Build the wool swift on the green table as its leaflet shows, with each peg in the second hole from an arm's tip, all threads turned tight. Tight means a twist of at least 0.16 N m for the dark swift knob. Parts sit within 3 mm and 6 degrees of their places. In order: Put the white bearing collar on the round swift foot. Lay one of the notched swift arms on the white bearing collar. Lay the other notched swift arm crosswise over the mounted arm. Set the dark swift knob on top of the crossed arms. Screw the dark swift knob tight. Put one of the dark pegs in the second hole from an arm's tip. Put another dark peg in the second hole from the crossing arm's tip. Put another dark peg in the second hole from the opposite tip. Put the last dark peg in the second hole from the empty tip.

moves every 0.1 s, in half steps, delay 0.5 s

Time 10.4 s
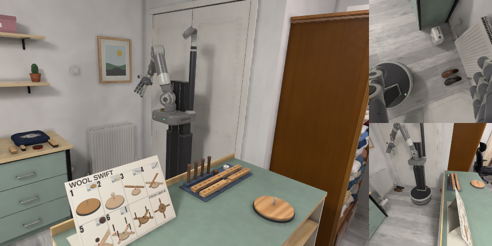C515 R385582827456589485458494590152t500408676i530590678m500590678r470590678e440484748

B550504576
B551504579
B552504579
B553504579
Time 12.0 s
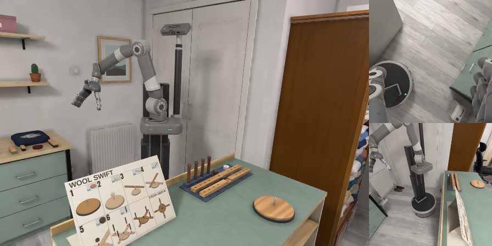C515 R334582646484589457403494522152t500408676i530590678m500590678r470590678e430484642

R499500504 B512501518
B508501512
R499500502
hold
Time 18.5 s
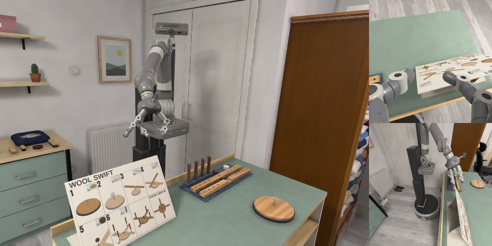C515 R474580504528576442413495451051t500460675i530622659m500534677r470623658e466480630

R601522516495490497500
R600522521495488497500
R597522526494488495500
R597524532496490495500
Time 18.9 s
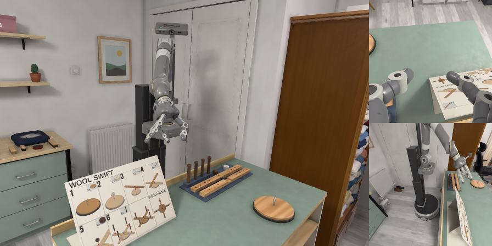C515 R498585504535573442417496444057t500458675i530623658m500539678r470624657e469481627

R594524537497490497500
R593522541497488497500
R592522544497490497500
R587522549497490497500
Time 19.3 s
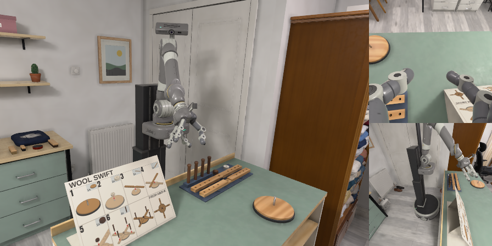C515 R521590508541570442422495438057t500458675i530623659m500539678r470624657e474481624

R585522556499490496500
R581520562499490498500
R576520567500490500500
R572518575500490500500i500503497
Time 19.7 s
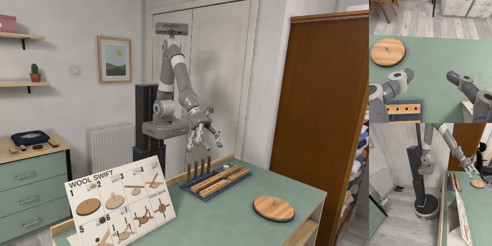C515 R542595516548568444427495432057t500458675i530623659m500539678r470624657e480482622

R565518579500490500500
R556518586502490499500
R550518585502490499500
R535516571500492500500
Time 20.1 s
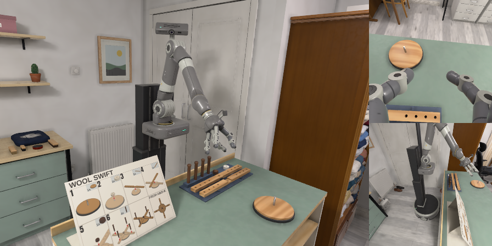C515 R561600530552567448432495427057t500458675i530623659m500539678r470624657e487483623

R525512555501492502500
R518508549
R516508547502494499500
R519510557502494501500
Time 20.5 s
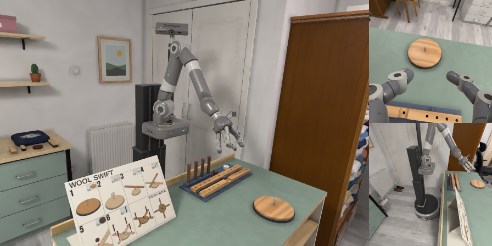C515 R575604548556568452438496422057t500458675i530622659m500539678r470624657e492484629

R514512556501496502500
R515512558501494502500
R514514561501494502500
R508518564501496502500
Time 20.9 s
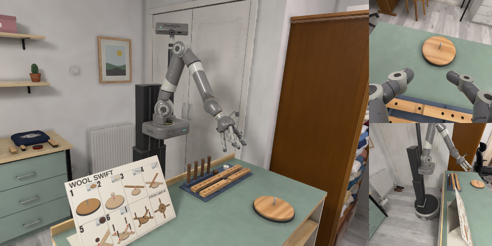C515 R581607560558568455442496419057t500458676i530622659m500539678r470624657e495484635

R508518571502496501500
R506520576503496503500
R502524577502498506500
R500528584504502507500
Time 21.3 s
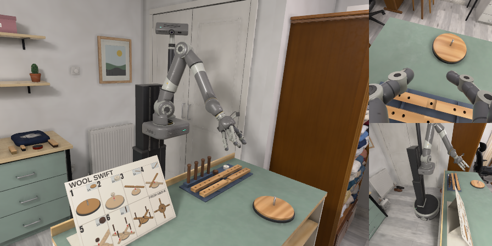C515 R584610573559569458446496416057t500458676i530622659m500539678r470624657e498485646

R495534591508510512500
R487540591509516518500
R482544587512520519500
R475548578514520521500
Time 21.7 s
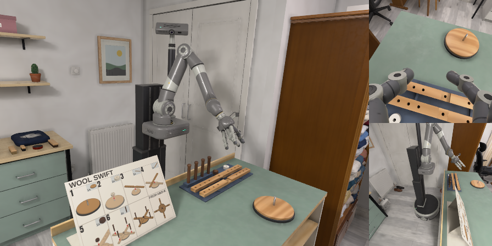C515 R586614590558571461448496415057t500458676i530622659m500539678r470624657e500488661

R468556570516518520500
R465562558515512516500e526500474
R467562545510506512500e532506482
R472554531507502508500
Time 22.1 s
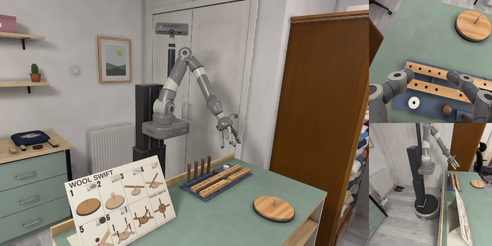C515 R584623610547579461441495419057t500458676i530622659m500539678r470624657e499493676

R478542519506500505500
R486526508505500503500
R493512504
hold
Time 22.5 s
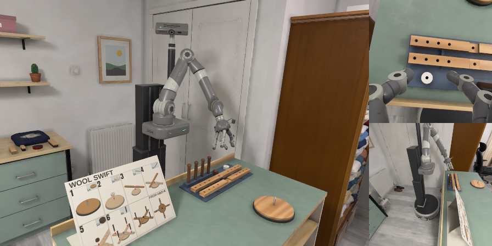C515 R577634623533587464432495426057t500458676i530622659m500539678r470624657e502494675

hold
R503508497t500501500i500502498m500498500
R506520492502502499500t500502500m500496499
R507534490501502498500t500509499i500499500m500485497r500496504
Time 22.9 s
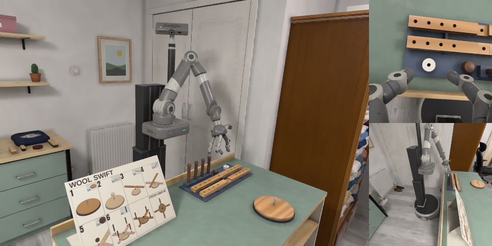C515 R572644628529590466432495427057t500458676i530622659m500539678r470624657e508497676

R509544487503502497500t500501500i500503497m500498500r500501500
R511548486503504497500t500510498i500502499m500486497r500496503e550544523
R513550486503504497500t500500501i500503497m500505502r500501499e547552532
R510548491503502497500i500505496r500503497
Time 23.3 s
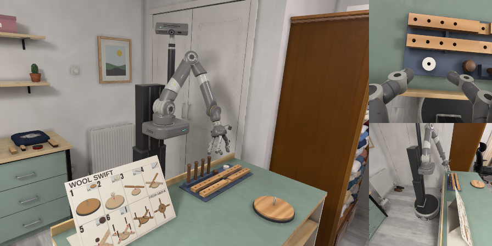C515 R572645628529590467432495427056t500458676i530622660m500538678r470624657e510499676

R506542492m500508502r500505496
R502536493501500498500r500505496
R501534496r500503497
R501528498r500501499
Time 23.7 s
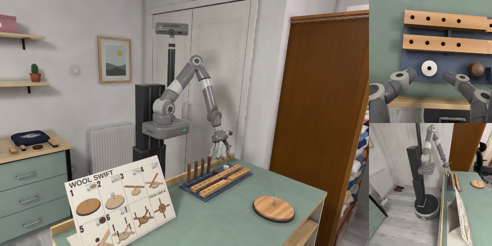C515 R575654625530590467430497429044t500463675i530620661m500531677r470623659e518505680

R502520499r500501499
R500510500r500503497
Rr500503497
hold
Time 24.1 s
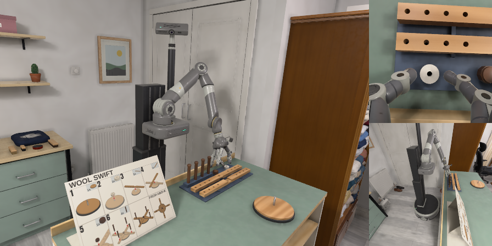C515 R576665623531590469429500430048t500463676i530624657m500535678r470624658e528519688

hold
Rt500505500m500495500r500502498
hold
Rt500505500m500495500
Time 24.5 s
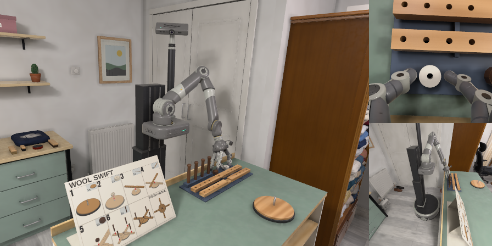C515 R577669623531590469429500430048t500463676i530624657m500535678r470623659e529522690

Rt500505500m500495500
Rt500505500m500495500
Rt500505500m500495500
Rt500502499m500497499
Rt500505498i500497503m500492497r500500499
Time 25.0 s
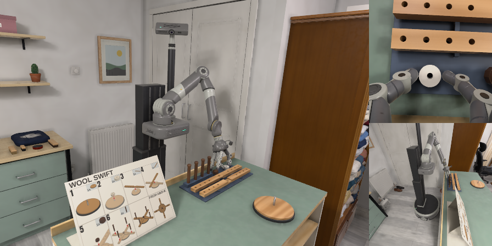C515 R576669623531590469429500430040t500467676i530624657m500531678r470622659e529522690

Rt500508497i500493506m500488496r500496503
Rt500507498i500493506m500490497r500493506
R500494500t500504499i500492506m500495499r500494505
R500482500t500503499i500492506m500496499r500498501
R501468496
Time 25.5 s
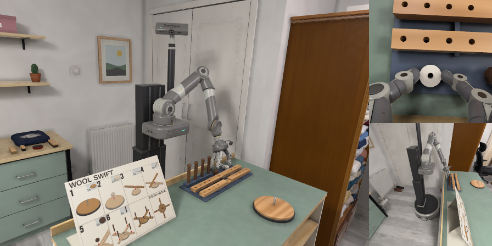C515 R576669623531590469429500430035t500469676i530624657m500528678r470621660e529522690

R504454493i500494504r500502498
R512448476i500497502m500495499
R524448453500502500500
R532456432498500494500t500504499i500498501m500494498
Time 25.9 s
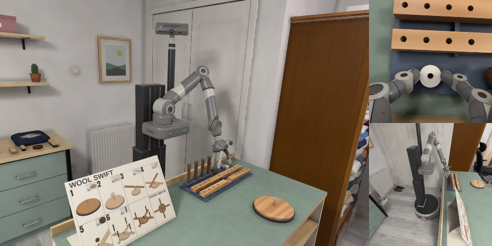C515 R576667623531590469429500429035t500470676i530615665m500528678r470612667e528520689

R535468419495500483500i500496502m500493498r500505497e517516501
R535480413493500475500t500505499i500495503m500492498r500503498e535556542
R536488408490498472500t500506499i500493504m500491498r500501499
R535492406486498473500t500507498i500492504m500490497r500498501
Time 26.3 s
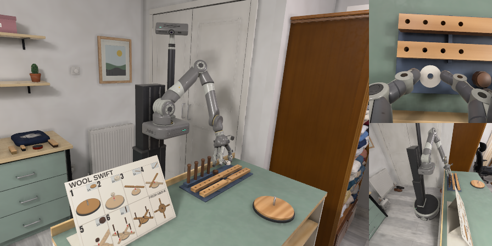C515 R579656617531590469429500430033t500470675i530610669m500527678r470608670e525509677

R534494404484498475500m500489497r500497502
R533498405487498483500t500508498i500494503r500495503
R532502403491500490500i500495502r500495503
R531502401493500498500
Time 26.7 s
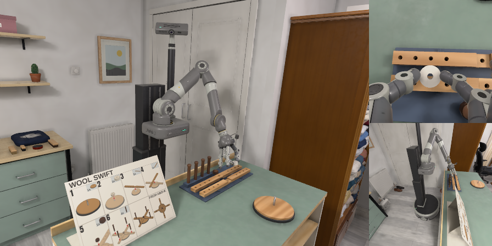C515 R587651598545582465430508429033t500470675i530605671m500526678r470611669e532518680

R531502401498498507500r500496502
R529502408505498515500e524468383
R526498417508498519500e506450373
R524494424509500518500r500497502
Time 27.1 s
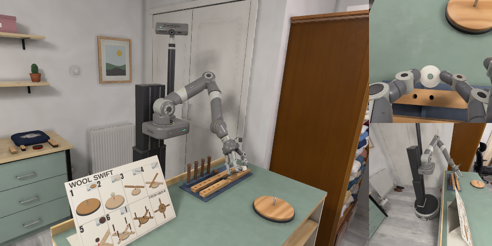C515 R595650577554573458432510428032t500471675i530597675m500526678r470606671e545534678

R523494435509500516500
R520492442508498514500
R518492447508498512500r500499500e502506443
R519494442508498512500r500501499e518534470
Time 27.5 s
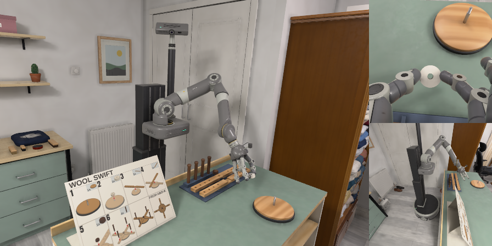C515 R602651556548579461432505427032t500471675i530594676m500526678r470602673e551530654

R523494429508500512500t500506499m500490498r500501499e523546458
R528488411507500510500t500503499i500502499m500494498r500499500
R527486407i500506498m500495499r500501499
R526484417i500508496r500503498
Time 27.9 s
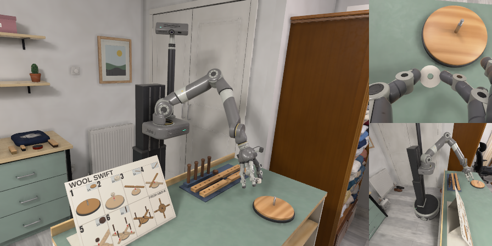C515 R606650544540585466432502427032t500471675i530594676m500526678r470600675e549525637

R525484434t500504499i500508496r500505497
R520486448i500504498m500493498r500503498
R513492465t500505499i500499500m500492498r500499500
R507500481t500503500i500499500m500495499r500499500
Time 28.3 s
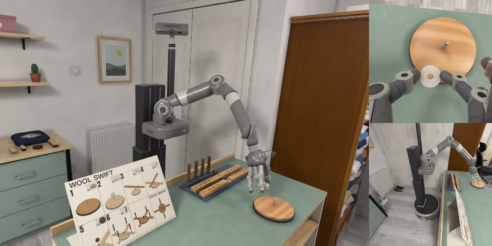C515 R612648524532590471432500426033t500470676i530597675m500527678r470599674e554537623

R504510491i500501499r500502499
R501516498i500504498r500504498
R500512500t500504499i500504498r500504498
hold
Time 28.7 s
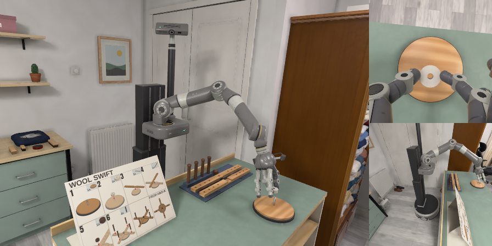C515 R616645512532590471432501426033t500470676i530603672m500527678r470603672e555543614

hold
hold
R504508501499500502500
R509518502
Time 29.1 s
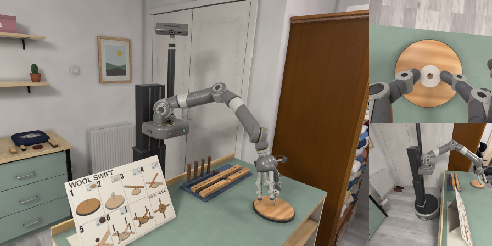C515 R617648511533590471433500426033t500470676i530605671m500527678r470605671e555545612

R507524502
R500524500
hold
R500502500
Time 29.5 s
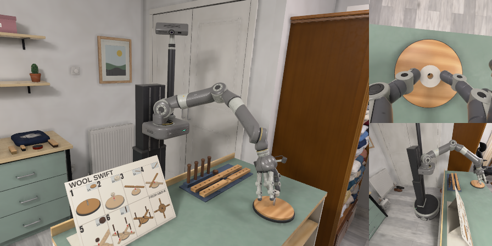C515 R617648511532590470432500426033t500470676i530606670m500527678r470606670e555546613

hold
hold
R498502501
R496504501
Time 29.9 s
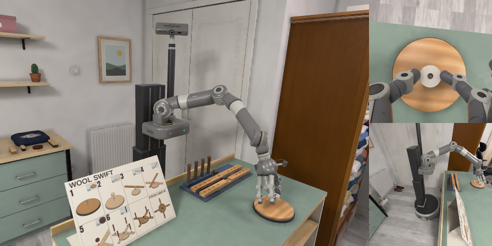C515 R618653511532590470433499426033t500470676i530606670m500527678r470606670e556548612

R498506501
R499508498
R499512498
R498512501
hold
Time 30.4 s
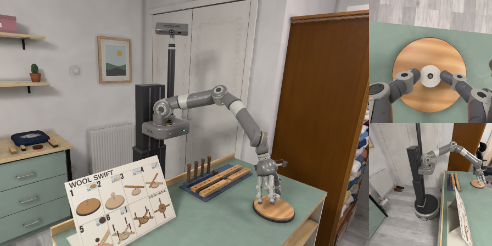C515 R618653511532590470433499426033t500470676i530606670m500527678r470606670e556548612

hold
hold
R499508498
R500518500
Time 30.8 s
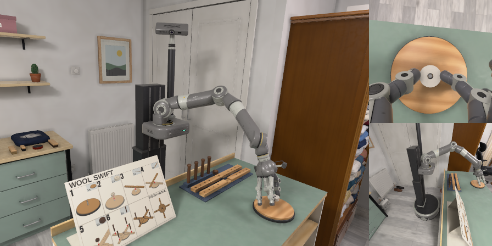C515 R618655511532590470433499426033t500470676i530606670m500527678r470606670e556549611

R500524500e506520500
R500524500e506520500
R500522500
R499518498
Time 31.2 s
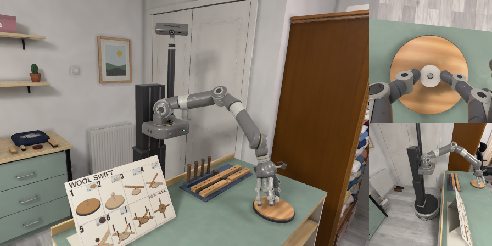C515 R618656511532590470433499426033t500470676i530606670m500527678r470606670e556550611

R500510500
Rt500503499i500501500m500496499r500501499
Rt500501500m500499500r500501500
Rt500499500i500499500m500501500r500499500
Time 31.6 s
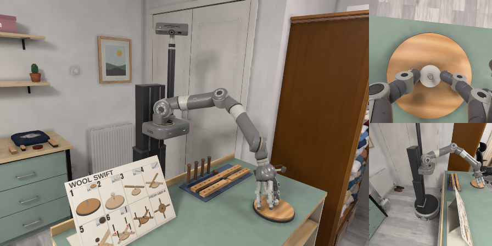C515 R618661511532590470433499426033t500470676i530606670m500527678r470606670e557554611

Rt500498500i500499500m500502500r500499501
Rt500496500m500503500
Rt500495500m500504500
Rt500492500i500509494m500507500r500509494
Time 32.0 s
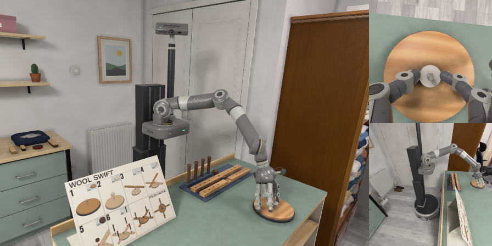C515 R618663511532590470433499426034t500470676i530607670m500527678r470607670e558554610

Rt500492500i500512492r500514490
Rt500493500i500512492r500515490
Ri500509494m500501500r500511492
R499498498t500493500i500507494m500504500r500506495
R499488498i500505496m500505500r500503497
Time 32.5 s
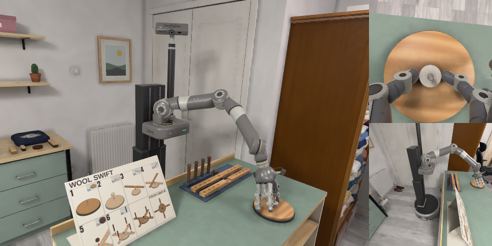C515 R618663511532590470433499426043t500466676i530607669m500532678r470607670e558554610

R500474500t500498500i500504497
R501458502r500505496
R500450500r500505496
R498458499t500501500
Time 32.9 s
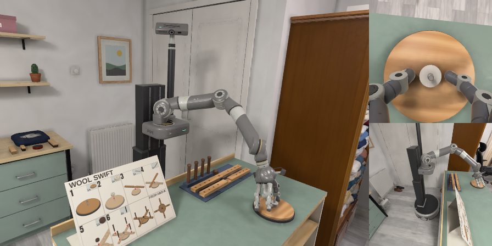C515 R618663511532590470433499426054t500459676i530621660m500536678r470623658e558554610

R498470501501500502500r500501499
R500484500
hold
hold
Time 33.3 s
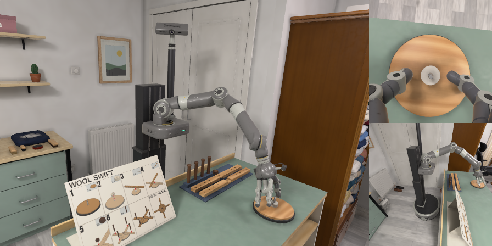C515 R618655511532590470433499426060t500456676i530625657m500540678r470624658e557550612

hold
R507500496499500496500t500504500m500495500
R514502490496498493500t500505500
R518502482493496492500t500505500m500495500
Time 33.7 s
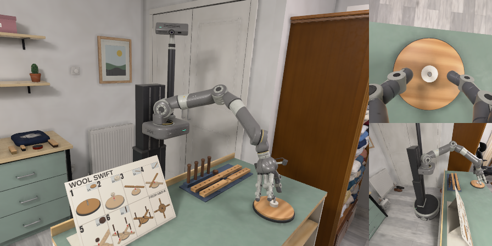C515 R618650511531590470433499426060t500457676i530625657m500540678r470623658e556548613

R522502481491496490500t500505500m500494500
R520500484491496490500t500506500m500494500
R515500487493496492500t500506500m500494500
R508498491t500506500m500494500
Rt500506500m500494500
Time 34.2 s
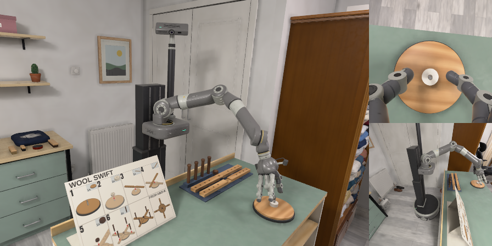C515 R620651509535588468433499425054t500460676i530625657m500537678r470623658e556548611

Rt500506500m500494500
Rt500506500m500494500
Rt500506500m500494500
Rt500506500m500494500
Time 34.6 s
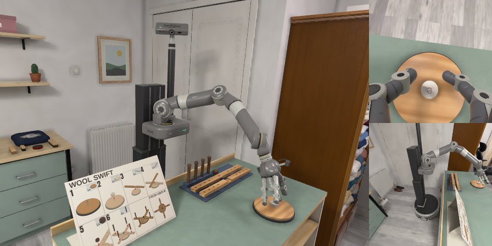C515 R624651506541584465436499424041t500465676i530625657m500530678r470623658e555548608

Rt500506500m500494500
Rt500506500m500494500
Rt500506500m500494500
Rt500506500m500494500
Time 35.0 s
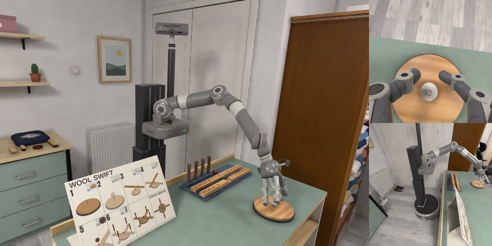C515 R624651506541584465436499424028t500472676i530625657m500523678r470623658e555548608

Rt500506500m500494500
Rt500506500m500494500
Rt500506500m500495500
Rt500506500
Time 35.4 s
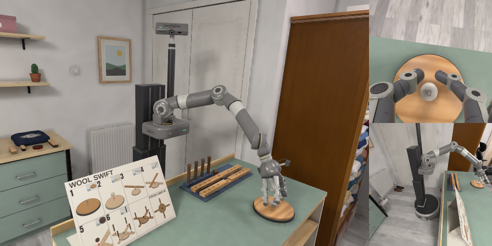C515 R624651506541584465436499424014t500479676i530625657m500516678r470623658e555548608

Rt500503499m500498499
Rt500507497i500499501m500489495r500499500
Rt500507497i500492507m500487495r500493506
Rt500503499m500494498r500492507
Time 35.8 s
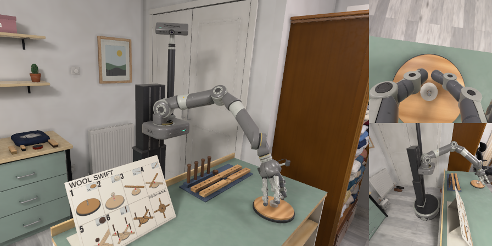C515 R624651506541584465436500424001t500485676i530625657m500509679r470623658e555548608

Ri500492506r500496503
R500506500t500502499i500496503m500496498
R500514500499500498500i500499501r500501499
R500522500i500497502r500499501
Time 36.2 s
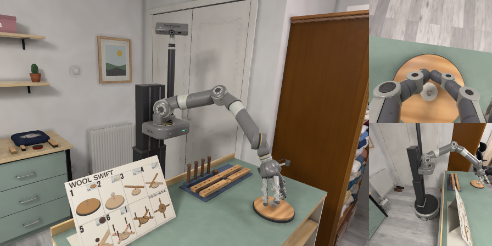C515 R624651506541584465436500424000t500489676i530624657m500507678r470621660e555548608

R500524500i500498501r500498502
R501524502i500499500r500498501
R500526500i500498501r500501499
R498526501t500502499i500497502m500496498e506520498
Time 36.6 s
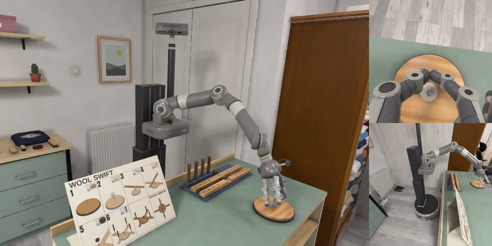C515 R624652506541584465436500424000t500488676i530615665m500507679r470615665e555548608

R498524499r500499501
R500522500
R500522500r500498501
R500514500r500501499
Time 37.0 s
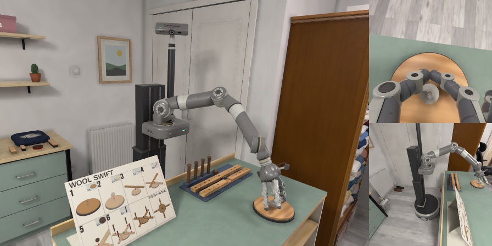C515 R624657506542584465436500424000t500488676i530613666m500507678r470613667e555551606

Rr500501499
Rt500502498i500495503m500494497r500495503
Rt500510494i500497502m500482490r500496503
Rt500518490i500495503m500471482r500494504
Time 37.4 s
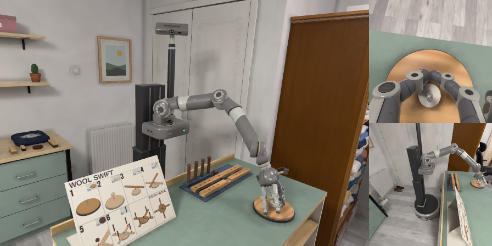C515 R624663506542584465436500424000t500488676i530611668m500507678r470613666e556555606

R495504504t500517491i500492505m500473484r500492505
R488504508t500510495i500492505m500482491r500492505
R485502513t500504498i500491504m500491496r500492505
R483502513t500498500i500491504m500501500r500491504
